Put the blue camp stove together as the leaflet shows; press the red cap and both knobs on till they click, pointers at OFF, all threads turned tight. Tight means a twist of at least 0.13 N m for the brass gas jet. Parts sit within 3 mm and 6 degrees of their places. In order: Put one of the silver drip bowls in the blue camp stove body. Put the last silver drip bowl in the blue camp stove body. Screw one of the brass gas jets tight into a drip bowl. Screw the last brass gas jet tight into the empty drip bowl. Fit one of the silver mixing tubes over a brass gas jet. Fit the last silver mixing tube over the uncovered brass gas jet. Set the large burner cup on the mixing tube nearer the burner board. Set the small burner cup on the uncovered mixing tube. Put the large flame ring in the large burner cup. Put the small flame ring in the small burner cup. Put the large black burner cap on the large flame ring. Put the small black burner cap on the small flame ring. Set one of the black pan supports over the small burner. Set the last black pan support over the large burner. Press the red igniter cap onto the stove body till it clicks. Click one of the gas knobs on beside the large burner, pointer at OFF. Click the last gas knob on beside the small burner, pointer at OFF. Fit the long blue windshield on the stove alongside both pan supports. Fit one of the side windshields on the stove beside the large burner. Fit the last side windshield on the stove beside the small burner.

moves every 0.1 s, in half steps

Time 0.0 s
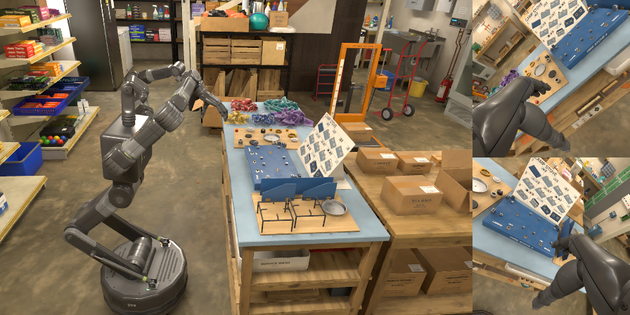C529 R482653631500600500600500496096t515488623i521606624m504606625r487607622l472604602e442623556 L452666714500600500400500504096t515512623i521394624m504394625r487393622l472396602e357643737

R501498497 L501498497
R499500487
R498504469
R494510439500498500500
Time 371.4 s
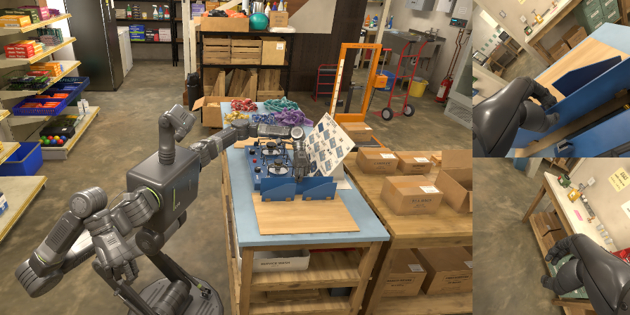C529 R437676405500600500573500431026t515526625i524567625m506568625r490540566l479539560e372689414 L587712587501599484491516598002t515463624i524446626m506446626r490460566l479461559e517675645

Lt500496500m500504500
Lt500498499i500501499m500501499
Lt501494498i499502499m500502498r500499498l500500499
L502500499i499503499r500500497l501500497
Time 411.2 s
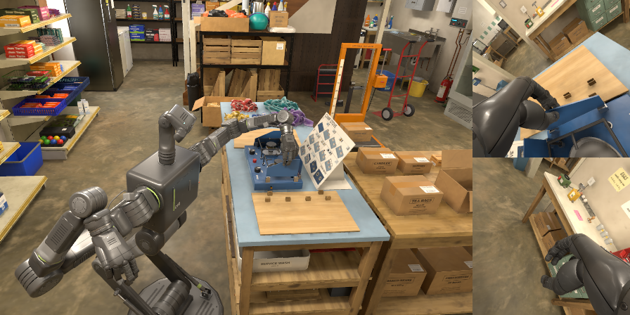C529 R437676405500600500573500431026t515526625i524567625m506568625r490540566l479539560e372688414 L573697599501600492483508598000t515461625i524448626m506446625r490458559l478460554e505678652

L502510499
L502508499
L506506499
L509504499
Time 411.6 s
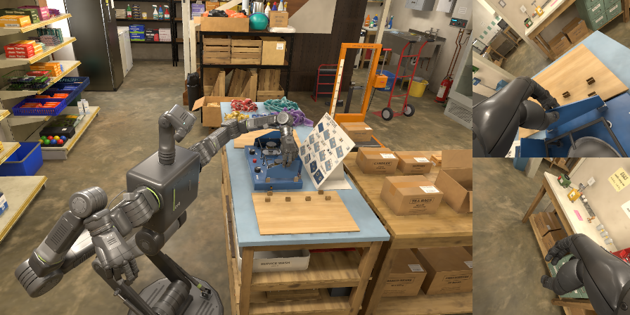C529 R437676405500600500573500431026t515526625i524567625m506568625r490540566l479539560e372688414 L573699599501600492483508598000t515461625i524448626m506446625r490458559l478460554e505678652

L511502498
L509502499
L503506498502500499500
L501508497
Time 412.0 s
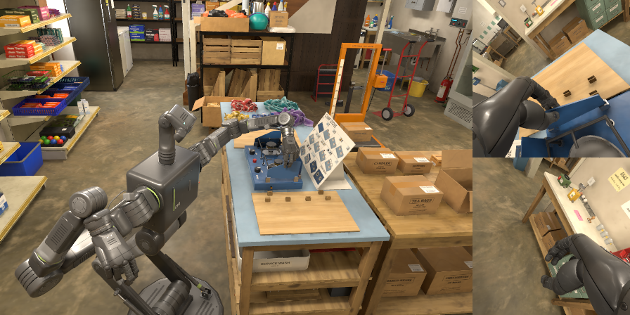C529 R437676405500600500573500431026t515526625i524567625m506568625r490540566l479539560e372688414 L574699599501600492483508598000t515461625i524448626m506446625r490458559l478460554e505678652

L496510498501500497500
L497510499500500496500
L497510499
L496510498501500497500
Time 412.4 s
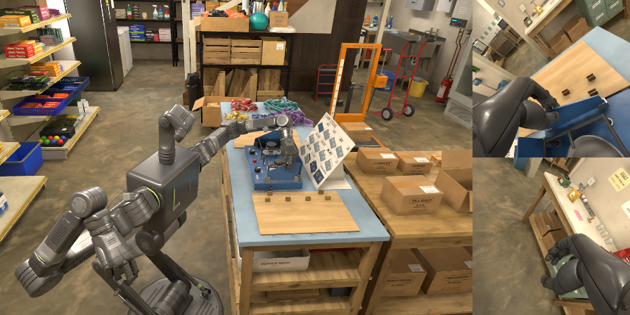C529 R437676405500600500573500431026t515526625i524567625m506568625r490540566l479539560e372689414 L573702599504600493483508598000t515461625i524448626m506446625r490458559l478460554e504679653

L498510497501500497500
L499510498
L502510499
L502510499
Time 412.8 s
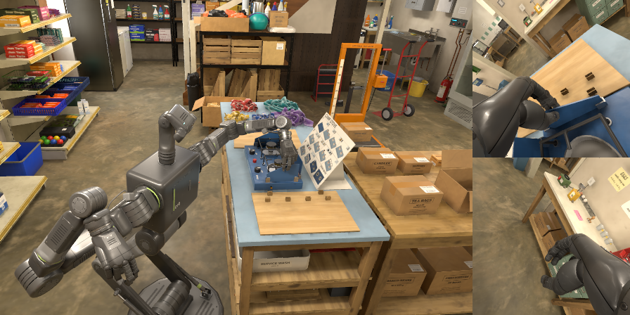C529 R437676405500600500573500431026t515526625i524567625m506568625r490540566l479539560e372688414 L573704599505600493483508598000t515461625i524448626m506446625r490458559l478460554e502680654

L502506499
hold
L502500499
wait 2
L502500499
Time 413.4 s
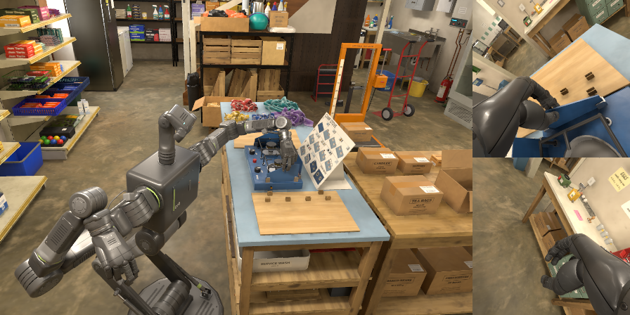C529 R437676405500600500573500431026t515526625i524567625m506568625r490540566l479539560e372688414 L573704598505600493483508598000t515461625i524448626m506446625r490458559l478460554e502680654

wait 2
Lt501496499i500502499m500502499
Lt500499500i500501500m500501500
Lt500501500i500499500m500499500
Lt500502500i499498500m500498500
Lt500502500i500495501m500497500
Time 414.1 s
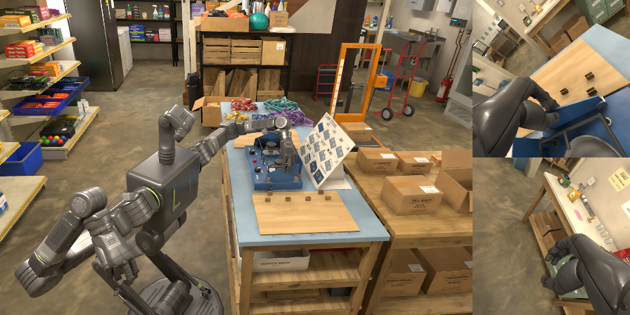C529 R437676405500600500573500431026t515526625i524567625m506568625r490540566l479539560e372688414 L573704598505600493483508598002t514464625i523448626m506445625r490458559l478460554e502680654

Lt500502500i500496500m500497500
Lt501506499i501488500m500494500r500500502l500500502
Lt501504500r500500503l500500503
Li501491500m500497500r500500503l500500503
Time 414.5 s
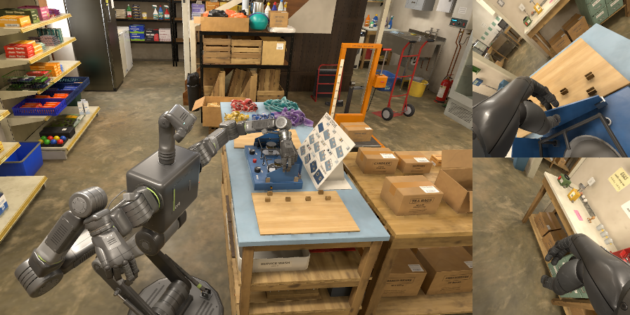C529 R437676405500600500573500431026t515526625i524567625m506568625r490540566l479539560e372688414 L573704599505600493483508598014t515468625i524438626m506439625r490459561l478460556e502680654

Li500498499
Lr500500502l500500502
Li500502499r500500502
Lr500500502
Ll501500501
L502496499r500501501
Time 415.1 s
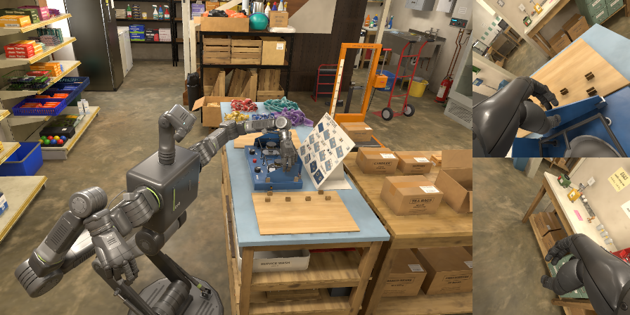C529 R437676405500600500573500431026t515526625i524567625m506568625r490540566l479539560e372689414 L573704599505600493483508598015t515468625i524438626m506439626r490458564l478460558e502680654

L502486499
L502474499r500501501l500501501
L503464498
L497456495501498502500
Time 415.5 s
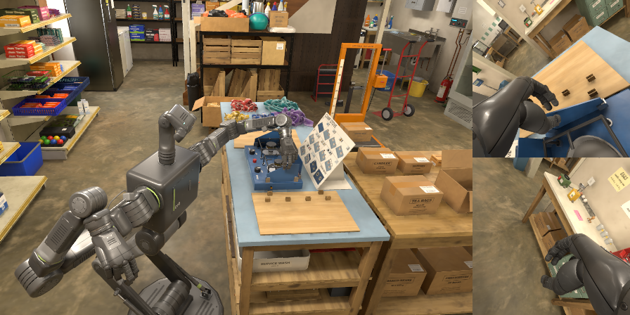C529 R437676405500600500573500431026t515526625i524567625m506568625r490540566l479539560e372689414 L573700599505600493483508598015t515468625i524439626m506439626r490460566l478461559e503679653

L486448485501496502500l501500500
L466444471503492501500
L444442454504486502500
L426444442505482504500
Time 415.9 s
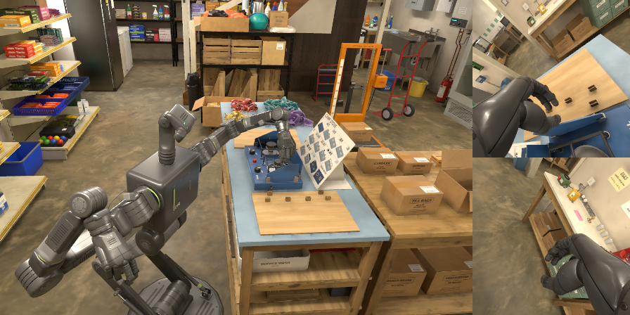C529 R437676405500600500573500431026t515526625i524567625m506568625r490540566l479539560e372688414 L567689594505600494478506597015t515468625i524439626m506439626r490460566l479461559e503678653

L419446434505480504500
L419450434505478504500
L419450434503478505500
L420452436503480505500
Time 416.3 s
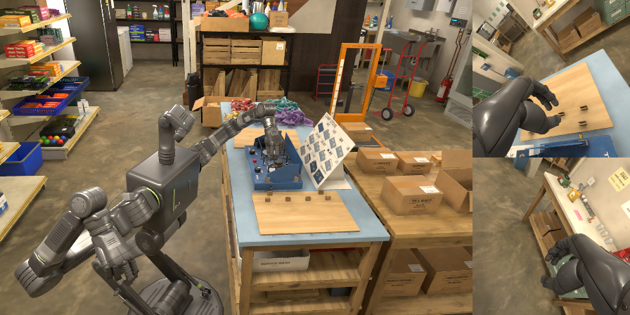C529 R437676405500600500573500431026t515526625i524567625m506568625r490540566l479539560e372688414 L550679581503600498464503593015t515468625i524439626m506439626r490460566l479461559e504677653

L428456443503484505500
L442464453503488505500
L463476469500492504500
L477486481
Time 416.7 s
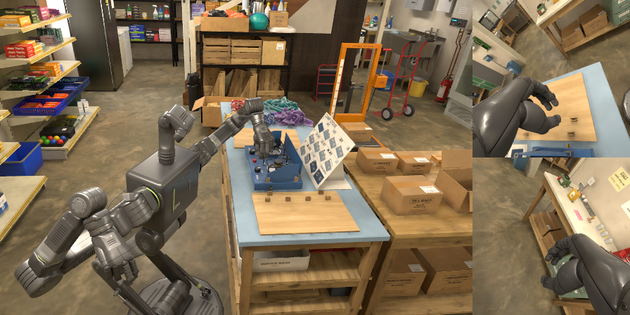C529 R437676405500600500573500431026t515526625i524567625m506568625r490540566l479539560e372688414 L538672572501600500455500590015t515468625i524439626m506439626r490460566l479461559e508672651

hold
hold
hold
hold
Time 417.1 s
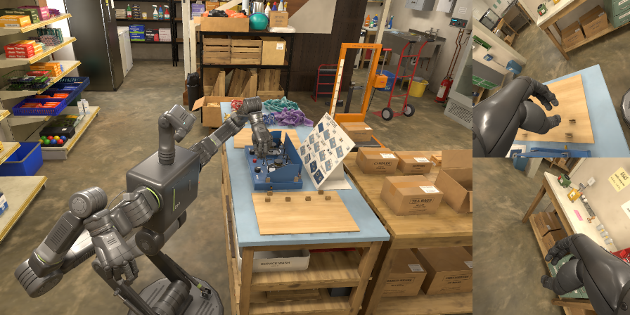C529 R437676405500600500573500431026t515526625i524567625m506568625r490540566l479539560e372688414 L536671571500600500455500589015t515468625i524439626m506439626r490460566l479461559e508671650

hold
hold
hold
hold
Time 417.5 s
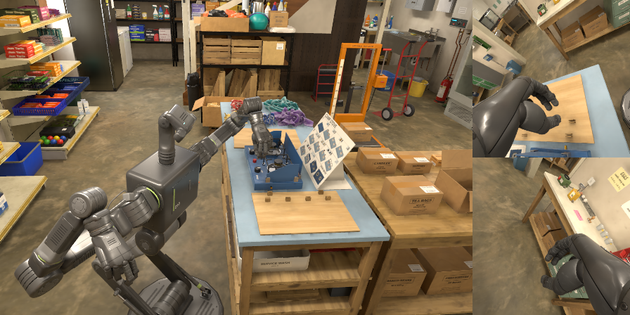C529 R437676405500600500573500431026t515526625i524567625m506568625r490540566l479539560e372688414 L536671571500600500455500589015t515468625i524439626m506439626r490460566l479461559e508671650

hold
hold
hold
hold
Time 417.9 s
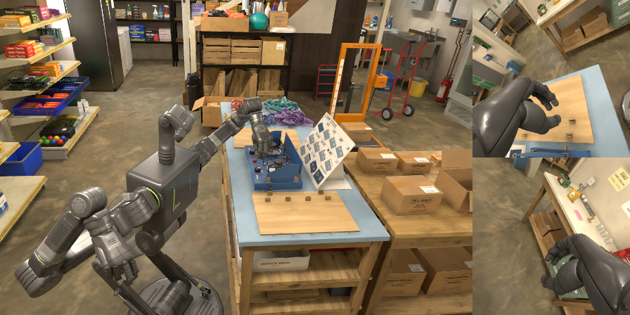C529 R437676405500600500573500431026t515526625i524567625m506568625r490540566l479539560e372688414 L536671571500600500455500589015t515468625i524439626m506439626r490460566l479461559e508671650

done
